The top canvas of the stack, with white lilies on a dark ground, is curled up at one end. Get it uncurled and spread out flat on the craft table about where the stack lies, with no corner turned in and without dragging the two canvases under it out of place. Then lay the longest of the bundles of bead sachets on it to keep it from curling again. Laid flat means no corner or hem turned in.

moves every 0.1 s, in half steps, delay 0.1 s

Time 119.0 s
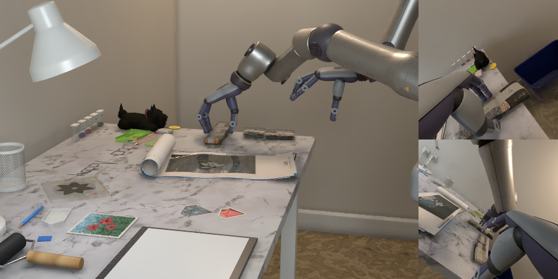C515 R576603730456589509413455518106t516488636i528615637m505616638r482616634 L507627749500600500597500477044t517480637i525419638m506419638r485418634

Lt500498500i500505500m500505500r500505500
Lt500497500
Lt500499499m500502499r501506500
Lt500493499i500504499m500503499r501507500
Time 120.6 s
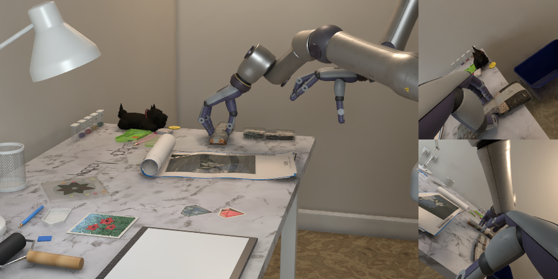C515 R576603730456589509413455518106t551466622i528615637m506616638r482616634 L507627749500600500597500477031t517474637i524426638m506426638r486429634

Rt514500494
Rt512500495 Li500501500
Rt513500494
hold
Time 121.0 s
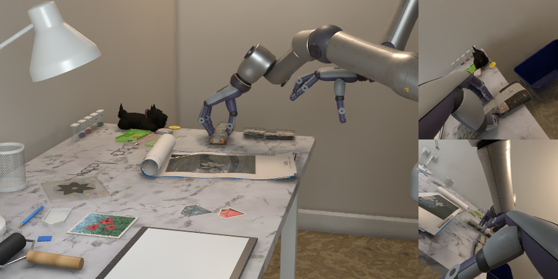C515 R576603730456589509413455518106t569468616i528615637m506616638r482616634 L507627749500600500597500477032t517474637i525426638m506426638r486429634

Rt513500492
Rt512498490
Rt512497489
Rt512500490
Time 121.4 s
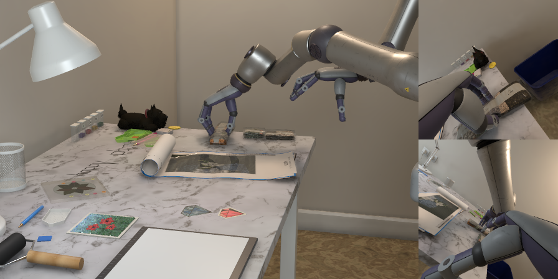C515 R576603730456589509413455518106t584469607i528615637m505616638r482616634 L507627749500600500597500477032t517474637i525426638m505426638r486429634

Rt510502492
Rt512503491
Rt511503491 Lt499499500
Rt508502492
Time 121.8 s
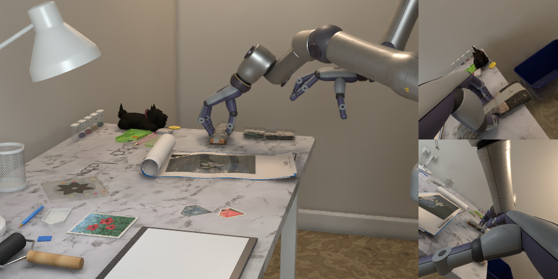C515 R576603730456589509413455518106t599475598i528615637m505616638r482616634 L507627749500600500597500477032t517474637i525426638m505426638r486429634

Rt510501487
Rt509501488
Rt506502493
Rt506503493
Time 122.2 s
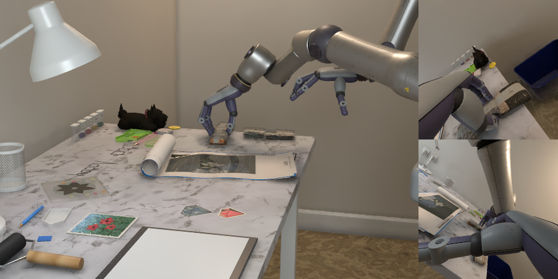C515 R576603730456589509413455518106t610477585i528615637m506616638r482616634 L508627749500600500597500477032t517475637i525426638m506426638r486429634

Rt507504491
Rt506503492
Rt506503492
Rt505503492
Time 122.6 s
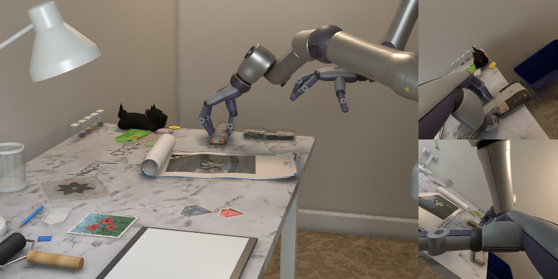C515 R576603730456589509413455518106t617481576i528615637m505616638r482616634 L508627749500600500597500477032t517475637i525426638m505426638r486429634

Rt506504491
Rt506504487
Rt505504489
Rt505504488
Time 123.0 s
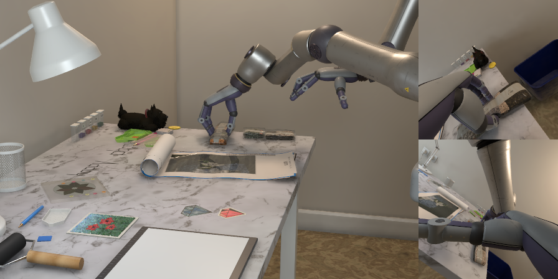C515 R576603730456589509413455518106t625487563i528615637m505616638r482616634 L508627749500600500597500477032t517475637i525426638m505426638r486429634

hold
Rt503503493
Rt503504491
Rt503504491
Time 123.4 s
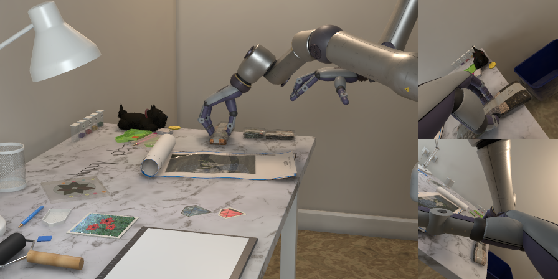C515 R576603730456589509413455518106t629492553i528615637m505616638r482616634 L508627749500600500597500477032t517475637i525426638m506426638r486429634

Rt503504491
Rt502504492
Rt502505490
Rt502505490
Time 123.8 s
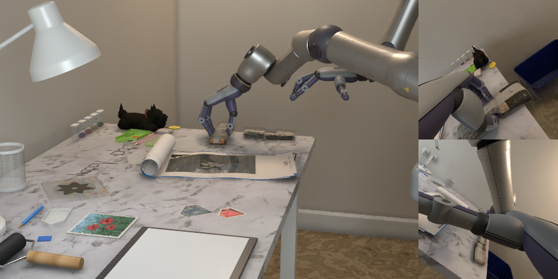C515 R576603730456589509413455518101t633497542i528615637m505616638r482616634 L508627749500600500597500477032t517475637i525426638m505426638r486429634

hold
hold
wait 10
L500498500t500496499i500502500
L502490499t500492498i500505499m500502499
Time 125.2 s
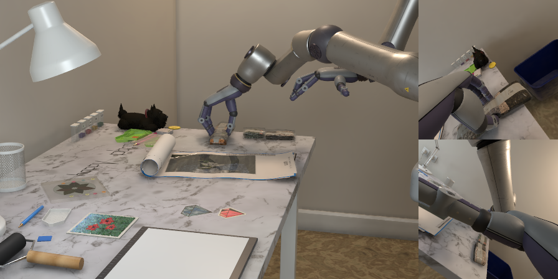C515 R576603730456589509413455518098t634501535i528615637m505616638r482616634 L508627749500600500597500477032t517475637i525426638m506426638r486429634

L501462492t500488497i499507498m500503499
L495434478501498502500
L491438451501496502500t500490498
R496502495 L488464425500496500500
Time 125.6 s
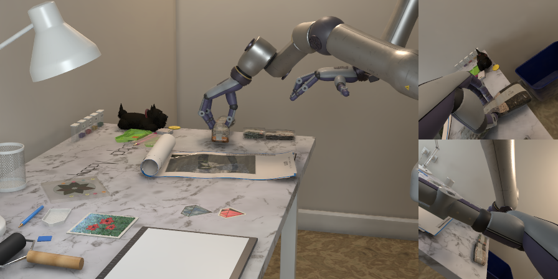C515 R576603730456589509413455518098t634501535i528615637m506616638r482616634 L507618746499600501598501478024t517469636i524430637m505427637r487430634

R476510465501498502500 L485480412499494498500r500502499
R458520433501496504500 L485488406500494497500m500503500
R450524420501494504500 L486496408500494497500t500493499i500504500
R447524417501494504500 L485498409r500502500
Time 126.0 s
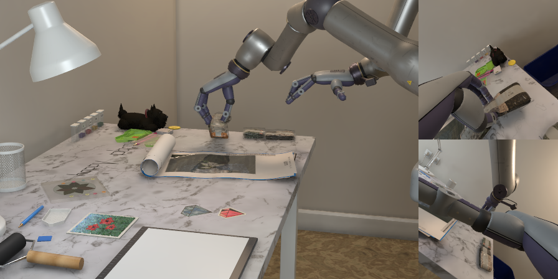C515 R570606721454588508413453517098t634501535i528615637m506616638r482616634 L504614727500600501598500483023t517468636i524430637m505428637r487431634

R447524417501494504500 L485500409500496500500i500504499m500503499r500503500
R448524418501492504500 L484502407500494500500t500492498i500505499m500504499r500504500
R448524418501492507500 L485504409499494498500
R450526420499494506500 L485506409499494498500
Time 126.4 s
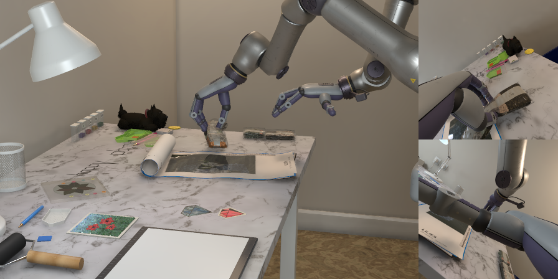C515 R558611702451587507414450512098t634501535i528615637m506616638r482616634 L501614707499600501599501486020t517467636i524432637m506430637r487433634

R450530420501494504500 L483510410
R449534422501494504500 L483518413500496500500t500494499
R453542427501494504500 L485536422499496498500t500496500i500502500m500502500
R460554435501494504500 L486550436r500502500
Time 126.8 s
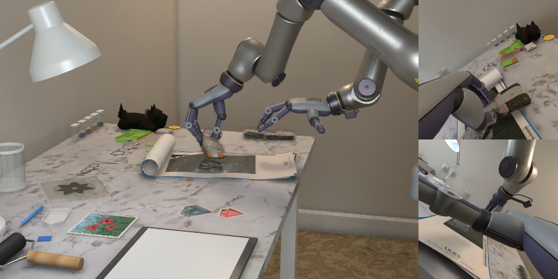C515 R546618685447585505415447508098t634501535i528615637m506616638r482616634 L497617687499600500599501490019t517467636i524432637m505430637r487434634

R474572459 L492536465t500497499
R488584479500498503500 Lr500503500
R498564494 L500500500500500500500r500503499
R499532498 Lt499497500i500502500
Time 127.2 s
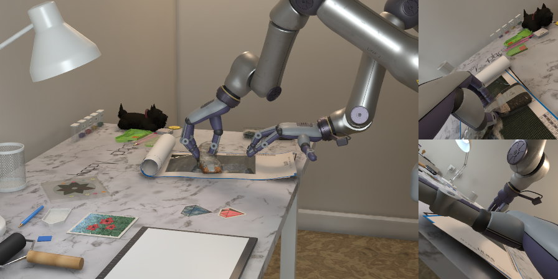C515 R541634677446584504416446505098t634501535i528615637m505616638r482616634 L496623681500600500599500490021t517469637i524432638m505431638r487435635

R500514500
R501512502 Li500501500
hold
Li500502499r500502500
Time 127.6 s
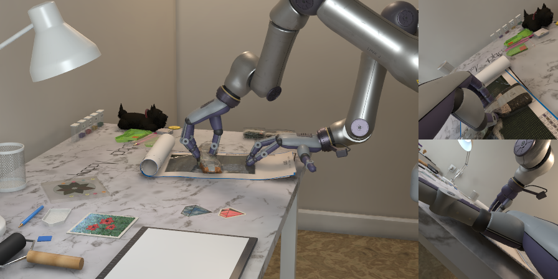C515 R541636677444583504417444505100t634501535i529617637m506618637r482616634 L496623681500600500600500490023t517471638i524431638m505431638r487436634

hold
hold
hold
hold
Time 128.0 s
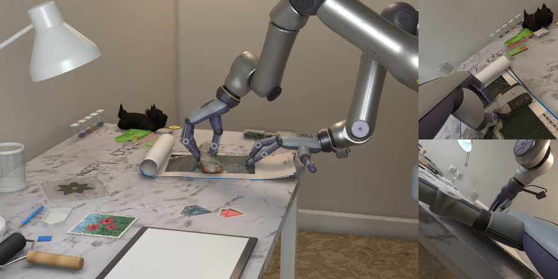C515 R541636677444583504417444505100t634501535i529617637m505618637r482616634 L496623681500600500600500490023t517471638i524432638m505431638r487436634

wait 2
R500508500 L484508500t499497499i500499500m500499500r500499500
L472514500t499505500i501492501m500492501r499490500
R502510499 L472516500t499512499i502483500m500484500r498481500
R503512500 L478512502t500514499i502483500m500485500r498478499
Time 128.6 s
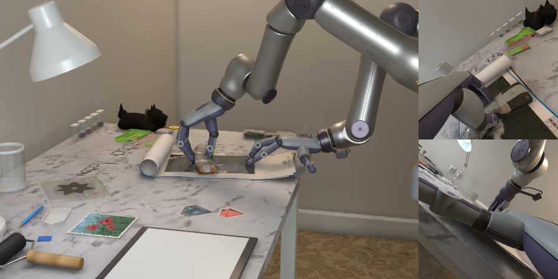C515 R541636677444583504418444505100t634501535i529617636m506618637r482616634 L491626681500600500599500490036t516476638i525424639m506423638r486427635

L487508500t500512499i501487499m500488499
Lt500508499i501495499r499492499
L500502500i500499500m500497500
Lt500499500r500499500
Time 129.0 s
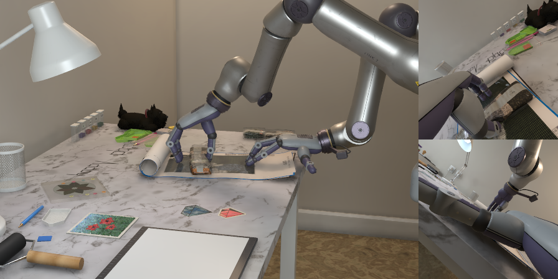C515 R541636677443582504418443505101t634501535i529618636m505619637r482616634 L490627681500600500600500490060t516488636i526412638m506412638r485411634

hold
L500500500500500503500
L503498500500500513500
L506494501503500523500
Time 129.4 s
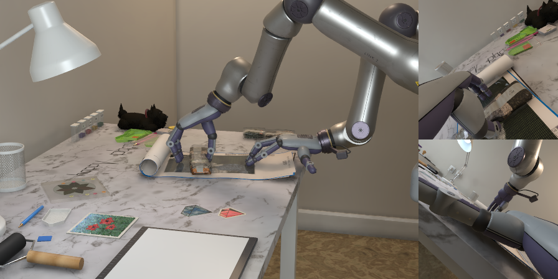C515 R541636677443582504418443505101t634501535i529618636m506619637r482616634 L490626681496600500599504490059t516486637i526412638m506411638r485411634

L506492501504500530500
L507490499504500533500
L511490501504500536500
L511492501504500533500
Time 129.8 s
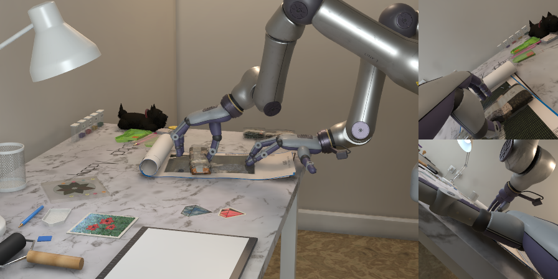C515 R541636677443582504418443505101t634501535i529618636m505619637r482616634 L491624681471596502595529491058t516486637i526412638m505411638r485411634

L507496502502500522500
L500500500501500507500
hold
hold
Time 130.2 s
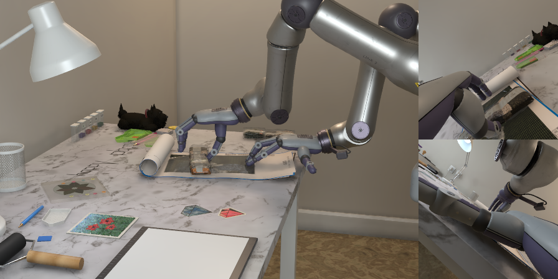C515 R541636677443582504418443505101t634501535i529618636m505619637r482616634 L491623681462593503592538491058t516486637i526412638m505411638r485411634

hold
hold
hold
hold
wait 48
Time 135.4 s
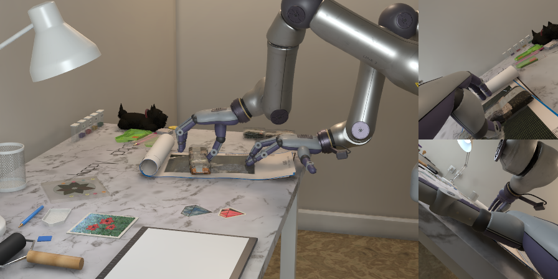C515 R541636677443582504418443505101t634501535i529618636m506619637r482616634 L491623681462593503592538491058t516486637i526412638m506411638r485411634

hold
hold
hold
hold
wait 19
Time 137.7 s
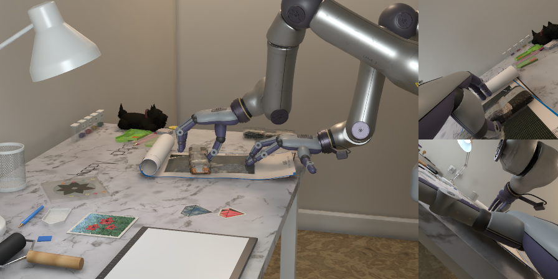C515 R541636677443582504418443505101t634501535i529618636m505619637r482616634 L491623681462593503592538491058t516486637i526412638m506411638r485411634

hold
hold
hold
hold
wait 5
